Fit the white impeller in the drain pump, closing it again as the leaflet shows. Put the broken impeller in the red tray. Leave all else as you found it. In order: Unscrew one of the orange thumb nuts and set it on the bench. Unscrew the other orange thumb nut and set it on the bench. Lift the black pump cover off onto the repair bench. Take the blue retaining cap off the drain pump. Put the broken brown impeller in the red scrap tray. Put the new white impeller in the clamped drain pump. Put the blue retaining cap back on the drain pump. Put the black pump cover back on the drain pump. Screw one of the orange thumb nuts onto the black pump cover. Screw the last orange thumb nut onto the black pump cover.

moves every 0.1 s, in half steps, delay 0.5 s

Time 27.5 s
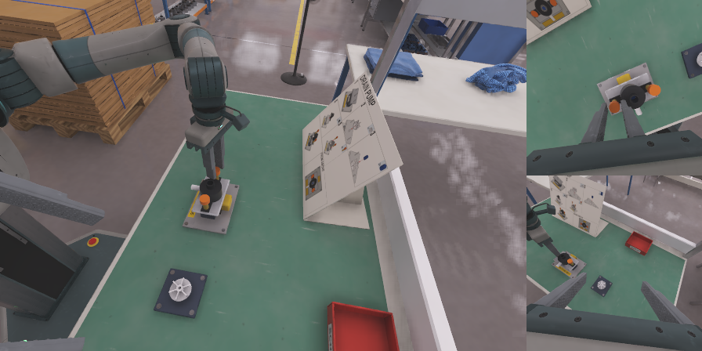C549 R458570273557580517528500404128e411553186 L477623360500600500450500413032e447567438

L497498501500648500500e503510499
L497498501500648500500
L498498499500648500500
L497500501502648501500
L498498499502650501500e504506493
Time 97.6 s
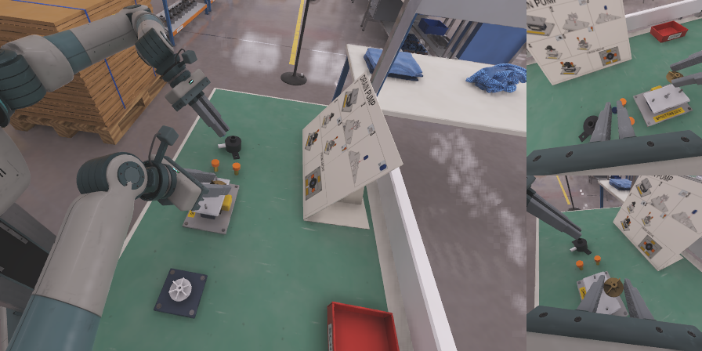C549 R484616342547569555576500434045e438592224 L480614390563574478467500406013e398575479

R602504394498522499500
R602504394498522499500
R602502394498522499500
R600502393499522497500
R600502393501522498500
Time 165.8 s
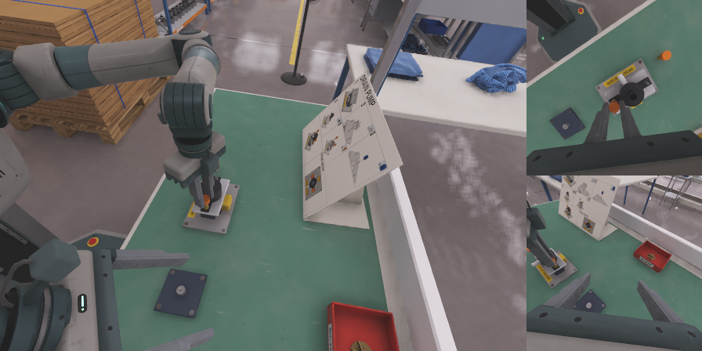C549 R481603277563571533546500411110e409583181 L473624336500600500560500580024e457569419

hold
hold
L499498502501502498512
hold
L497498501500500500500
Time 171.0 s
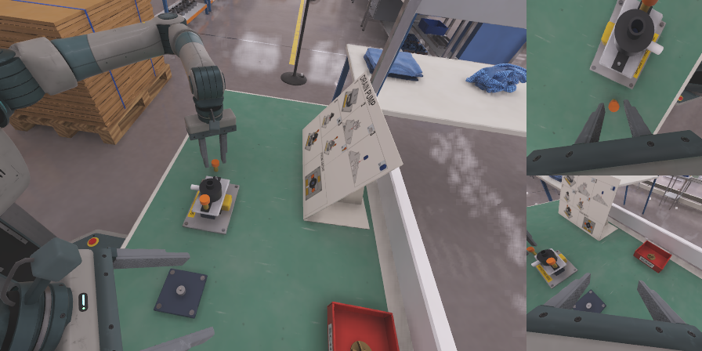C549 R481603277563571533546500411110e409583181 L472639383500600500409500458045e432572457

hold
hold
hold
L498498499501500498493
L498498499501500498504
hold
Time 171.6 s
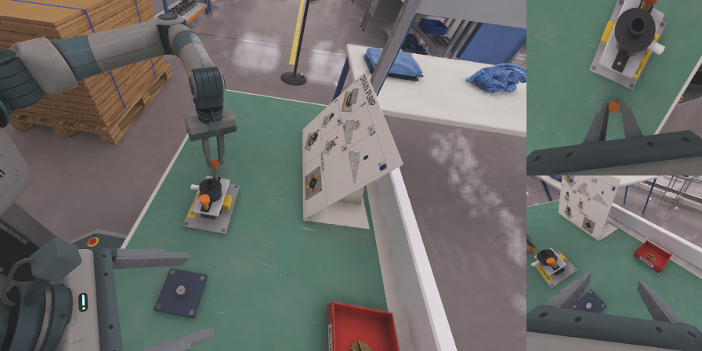C549 R481603277563571533546500411110e409583181 L472639382500600500409500458024e432573457

L498498499500500500500
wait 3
L497486501500490500500
L497472501500474500500
L497448501500442500500
L498430499500410500500e504468493
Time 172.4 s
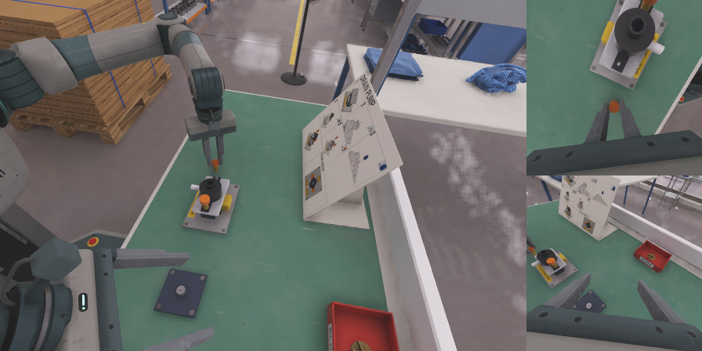C549 R481603277563571533546500411110e409583181 L472639382501600500409501458024e432573457

L500418496502386501500e508460490
L500416491501372503500e510456485
L502422480499366502500e515454477
L505432466500364500500
L508446449500364500500
L511460435502364501500
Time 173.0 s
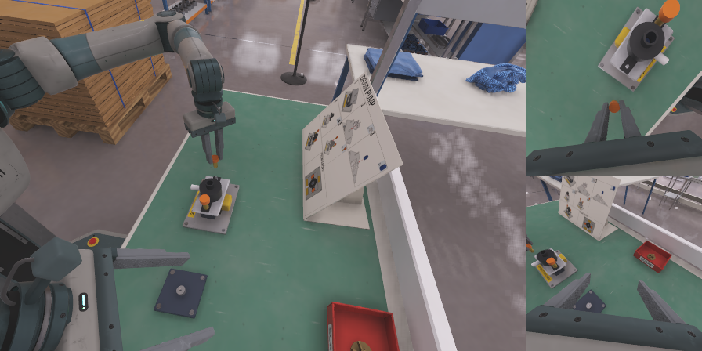C549 R481603277563571533546500411110e409583181 L472633383501600500423500436024e431570457

L513472423500364500500e548466435
L514480416500364500500e548466430
L512492420500372500500e541468434
L509502434500384500500
L505514457501406498500
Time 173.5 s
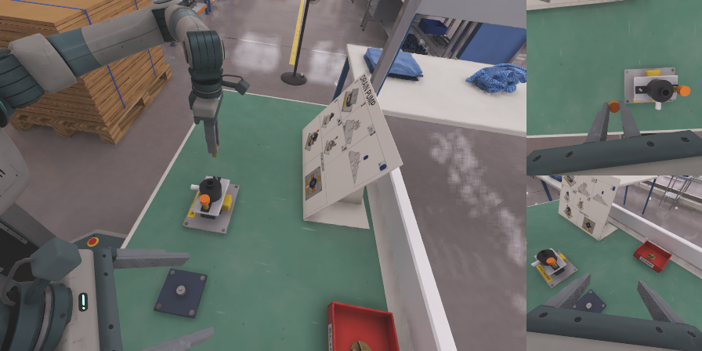C549 R481603277563571533546500411110e409583181 L473618378500600500505500400024e434561453

L503522479499428497500
L499522493498456499500
L498520499
hold
L497506501500498500500
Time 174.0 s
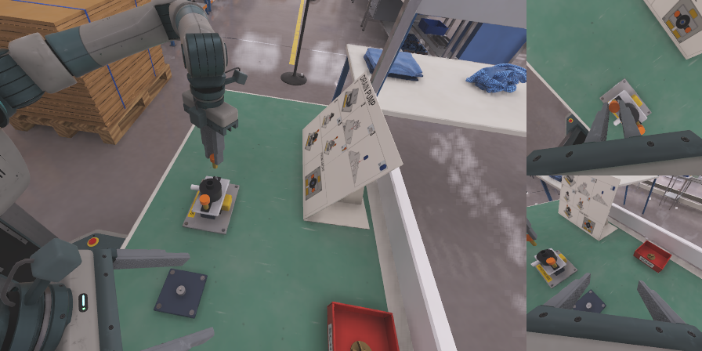C549 R481603277563571533546500411110e409583181 L476615363500600500583500444024e443555440

hold
hold
hold
L498500499
L498502499
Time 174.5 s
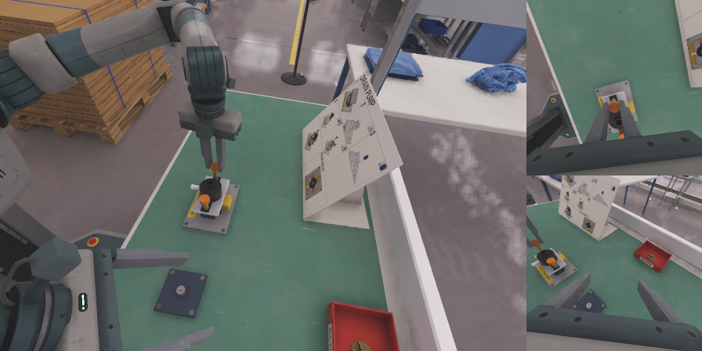C549 R481603277563571533546500411110e409583181 L477619360500600500596500473024e444556439

L498506499
L498508499
L500510500
L500510500
L498510499
L498510499
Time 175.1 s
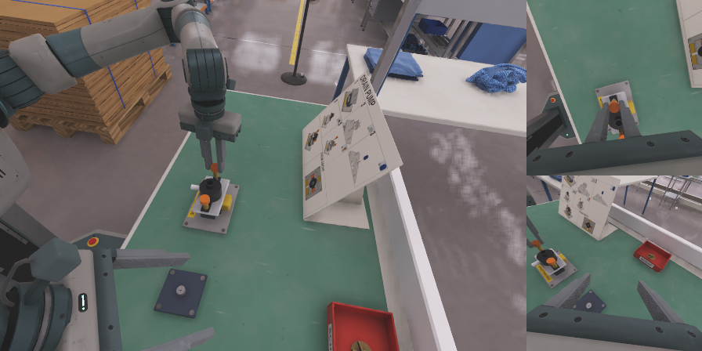C549 R481603277563571533546500411110e409583181 L477620360500600500596500473024e445556439

hold
hold
L500500500500498500500
hold
hold
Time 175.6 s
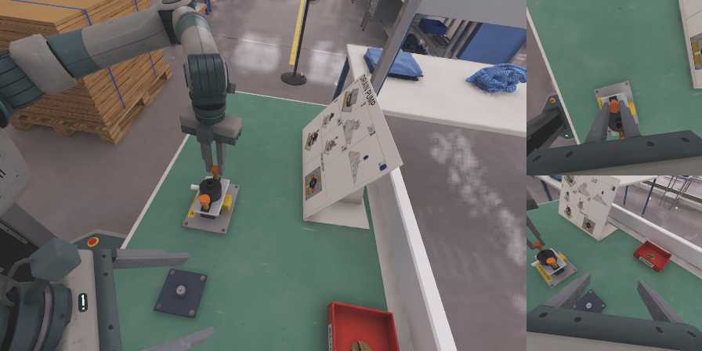C549 R481603277563571533546500411110e409583181 L477622360500600500596500473024e445557439

hold
L500500500500532500500
L500500500500568500500
L500500500500606500500
L500500500500628500500e506510494
L498500499500642500500
L498500499500648500500
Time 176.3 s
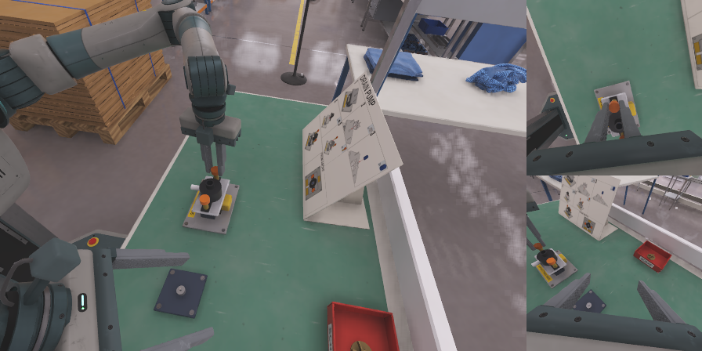C549 R481603277563571533546500411110e409583181 L477623360500600500597500474024e445557439

L498500499500650500500
L498500499500650500500
L498500499500650500500e505512496
L498500499500650500500
L498500499500650500500
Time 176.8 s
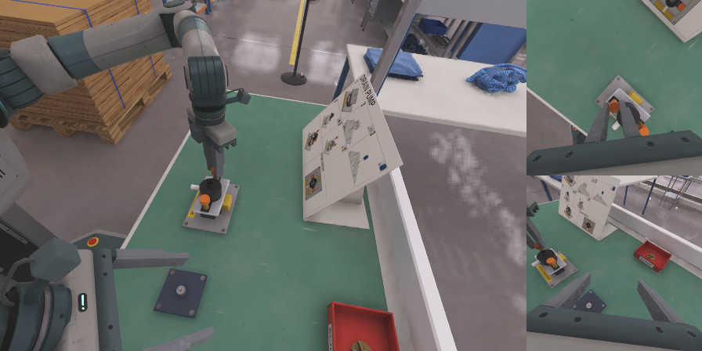C549 R481603277563571533546500411110e409583181 L477623360500600500559500419024e445559438

L498500499500650500500
L498500499500648500500e505512496
L498500499500648500500
L498500499500648500500
L498500499500650500500
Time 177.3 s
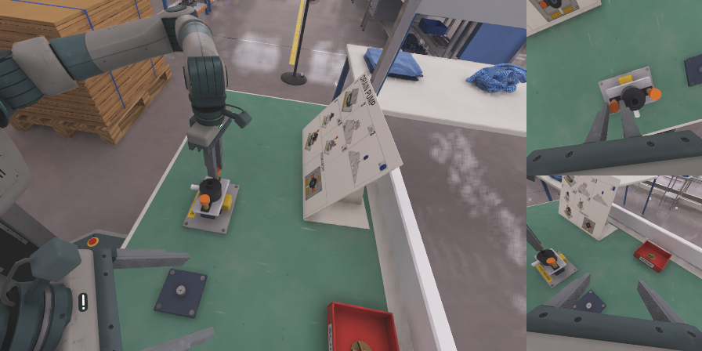C549 R481603277563571533546500411110e409583181 L477623360500600500460500409024e446562438

L498500499500650500500e504516497
L498500499500650500500
L498500499500650500500
L498500499500650500500e503514499
L498500499500650500500
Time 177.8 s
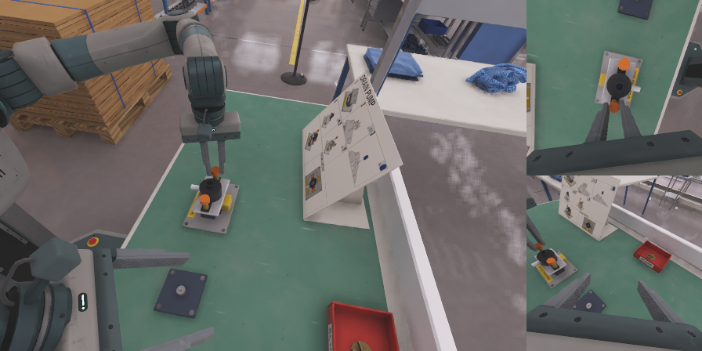C549 R481602277563571533546500411110e409583181 L477623360500600500401500489024e446565438

L500500500500648500500
L500500500500648500500e504508493
L500500500502646501500
L500500500500634500500
L500500500500618500500
